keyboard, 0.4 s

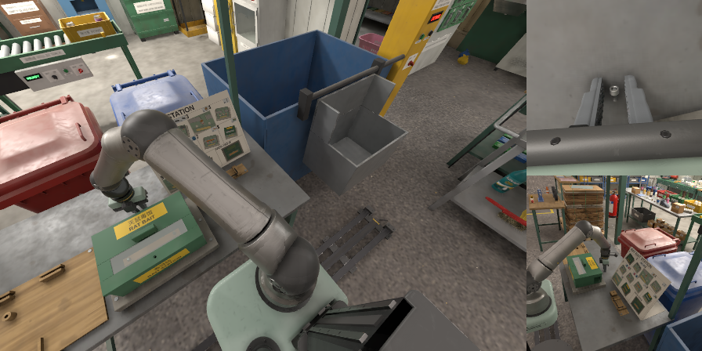R -484 718 356, 0 100 0, 92 0 38, 22. Base. Camera 722, 0 80 59, 100 0 0

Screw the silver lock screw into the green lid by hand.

> r4 x14
